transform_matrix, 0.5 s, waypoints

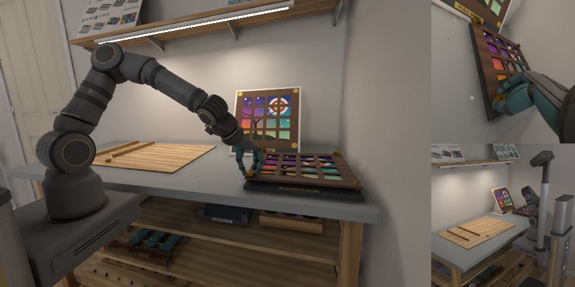R 298 -411 48, 0 0 -100, 63 -78 0, 16, tips 13 25 104, 18 52 104, 3 55 104. Base. Camera -295 -542 273, 91 36 -22, 35 -93 -6
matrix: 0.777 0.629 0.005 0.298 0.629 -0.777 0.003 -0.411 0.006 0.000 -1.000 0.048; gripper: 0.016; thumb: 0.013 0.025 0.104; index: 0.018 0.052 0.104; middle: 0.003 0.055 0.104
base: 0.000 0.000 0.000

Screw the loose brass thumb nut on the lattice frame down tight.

matrix: 0.785 0.620 0.003 0.295 0.620 -0.785 0.001 -0.414 0.003 0.001 -1.000 0.049; gripper: 0.020; thumb: 0.013 0.022 0.104; index: 0.018 0.054 0.105; middle: 0.003 0.058 0.105
